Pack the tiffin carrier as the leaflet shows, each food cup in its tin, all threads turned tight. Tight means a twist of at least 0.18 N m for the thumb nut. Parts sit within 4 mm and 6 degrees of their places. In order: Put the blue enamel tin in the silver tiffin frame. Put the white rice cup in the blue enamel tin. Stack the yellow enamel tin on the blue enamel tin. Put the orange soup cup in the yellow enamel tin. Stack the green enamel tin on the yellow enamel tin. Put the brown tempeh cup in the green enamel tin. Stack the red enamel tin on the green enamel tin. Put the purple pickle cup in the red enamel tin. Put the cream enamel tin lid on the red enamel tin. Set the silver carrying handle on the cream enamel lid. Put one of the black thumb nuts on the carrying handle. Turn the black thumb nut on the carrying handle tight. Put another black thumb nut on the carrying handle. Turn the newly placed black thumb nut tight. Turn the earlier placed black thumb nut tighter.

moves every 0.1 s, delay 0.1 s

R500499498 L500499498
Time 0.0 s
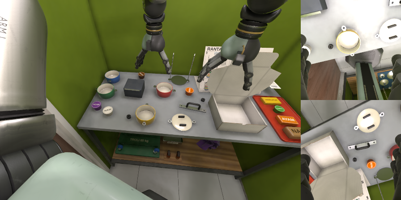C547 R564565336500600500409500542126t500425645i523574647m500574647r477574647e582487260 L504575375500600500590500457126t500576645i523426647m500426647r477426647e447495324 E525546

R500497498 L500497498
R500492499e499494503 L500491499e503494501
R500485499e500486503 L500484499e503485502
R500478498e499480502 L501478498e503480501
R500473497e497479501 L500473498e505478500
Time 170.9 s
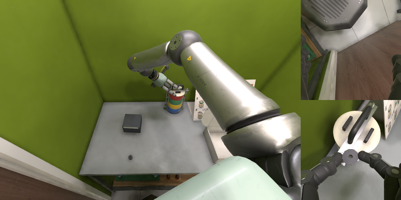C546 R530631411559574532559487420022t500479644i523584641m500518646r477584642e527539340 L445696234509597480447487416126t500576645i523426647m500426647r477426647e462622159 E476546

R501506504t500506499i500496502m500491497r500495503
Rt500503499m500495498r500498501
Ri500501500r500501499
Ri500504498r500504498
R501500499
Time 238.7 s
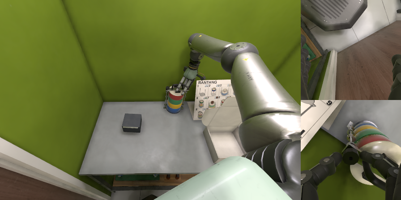C546 R565636414501600499433500426027t500477645i523589640m500522646r477592638e572547342 L445695234509597480447487416126t500576645i523426647m500426647r477426647e461622159 E476546

R500498498500455500500i500512491
R500498498500452500500r500507494
R499499498500451500500t500499500i500509493
R499498498500451501500r500504496
R499499498500451500500i500504496e499498500
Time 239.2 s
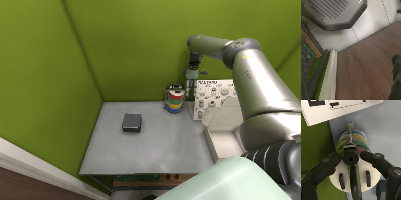C546 R565636414500600499515499401029t500476645i523599633m500522646r477599633e572543342 L445695234509597480447487416126t500576645i523426647m500426647r477426647e461622160 E476546

R500498498501451500500r500504496
R500499498500457500500t500503500m500497500r500504496e500502501
R500498498500467500500t500504500m500495500
R499500498500482500500t500504500e497505501
R499499498500499500500t500501499i500504497m500498499
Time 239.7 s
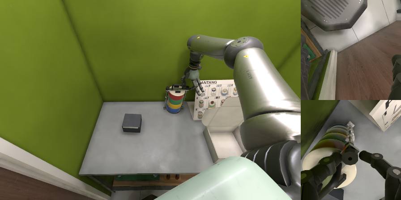C546 R565636414500600500574499432024t500478645i523598633m500519647r477598633e573543342 L445695234509597480447487416126t500576645i523426647m500426647r477426647e461622160 E476546

R500499498500519500500t500504498i500502498m500494497r500502498
R500498498500537500500t500508497i500498502m500488495r500498501
R500499498500548500500i500494505r500496503
R499498498500550500500t500509498i500494505m500489497r500495504
R499498498500550500500i500494505r500497502
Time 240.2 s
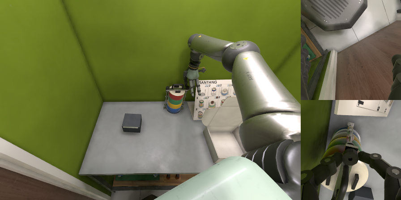C546 R565636414500600499517499401020t500479644i523596635m500517645r477591638e572547342 L445695234509597480447487416126t500576645i523426647m500426647r477426647e461622159 E476546

R499498498500551499500i500494504m500488497r500498501e497504502
R500499498500551499500i500495504m500487496e498500501
R500498498500551500500t500508497r500497502 Le499499501
R500498498501544500500t500504499i500500501m500493498r500499501
R500499498501534500500t500501500i500502499m500500499r500501500e499501500
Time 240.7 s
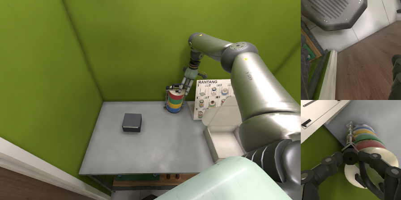C546 R565636414500600500432500427020t500480644i523590639m500518646r477588640e573548342 L445695234509597480447487416126t500576645i523426647m500426647r477426647e461622159 E476546

R500499498500518500500t500499500m500501500 Le500501502
R500499498500501500500e498499500
R499499498500482500500t500498500m500500499r500501499
R499497498500464500500m500501500
R499499498500453500500t500498500
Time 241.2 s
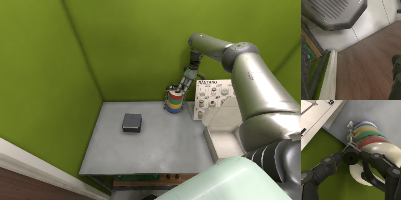C546 R566636414500600499441500419025t500478645i523592638m500520646r477587641e573546342 L445695234509597480447487416126t500576645i523426647m500426647r477426647e461622159 E476546

R499498498500449500500m500501500r500504497
R499498498500449500500i500501499
R499499498500449500500t500499500i500506496m500501500r500507495
R500499498501450500500i500507494m500501500r500514490
R500499498500450500500t500499500i500508494m500501500e500498500
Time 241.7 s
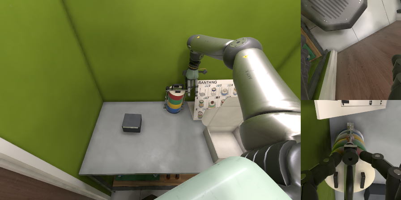C546 R565636414500600500531499405027t500476645i523595635m500521646r477590639e573542341 L445695234509597480447487416126t500576645i523426647m500426647r477426647e461622159 E476546

R500498498500455500500t500503500i500507494m500498500r500513490e498504501
R499499499500466500500t500501500m500499500
R500499498500482500500t500505499i500500499m500494499r500503497
R499499498500499500500t500507498i500494505m500489497r500497502
R499498498500519500500t500509497m500487496r500494505
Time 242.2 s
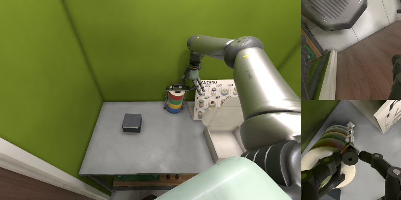C546 R565636414500600499572499431022t500478644i523600631m500518646r477600631e573543342 L445695234509597480447487416126t500576645i523426647m500426647r477426647e461622159 E476546

R499499498500537500500t500510497i500494505m500487496r500494505
R500499498501547500500i500494505r500494505
R500498498501550500500i500493505r500493505
R500498498500551500500i500493504r500493505
R500499498500551500500i500495503r500493504
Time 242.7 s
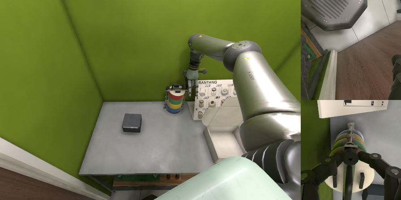C546 R565636414500600500498500400020t500480644i523590639m500517646r477591639e573547342 L445695234509597480447487416126t500576645i523426647m500426647r477426647e461622159 E476546

R500498498500550500500i500494503r500494504e496504500
R500498498500550500500i500493504r500495503
R500498498500545499500t500504499i500497502m500494498r500499500e495501501
R500498498500534500500t500499500i500503498m500499500r500503498
R500498498500518500500m500501500e498498501
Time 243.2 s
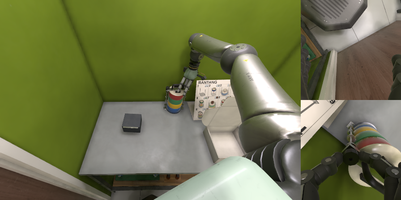C546 R565636414500600499424500435022t500479645i523584642m500518646r477585642e572548342 L445695234509597480447487416126t500576645i523426647m500426647r477426647e461622159 E476546

R500499498500501500500t500499500
R499499498500481500500t500499500
R499499498500463500500t500498500m500500499
R499498498500453500500m500501500
R499498498501450500500t500499500m500501500
